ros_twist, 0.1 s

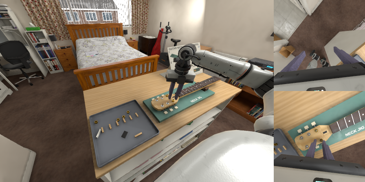R 384 -458 88, 0 0 -100, -63 -78 0, 26. L 439 322 202, 0 0 -100, 74 -68 0, 128. Base. Camera 142 -47 470, 66 -42 -62, -54 -84 0

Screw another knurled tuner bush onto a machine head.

right_twist: {linear: {x: 0.081, y: 0.203, z: 0.008}, angular: {x: 0.01, y: 0.00, z: 1.70}}
right_gripper: {position: 0.026}
left_twist: {linear: {x: 0.000, y: 0.000, z: 0.000}, angular: {x: 0.00, y: 0.00, z: 0.00}}
left_gripper: {position: 0.128}
cmd_vel: {linear: {x: 0.000, y: 0.000}, angular: {z: 0.00}}
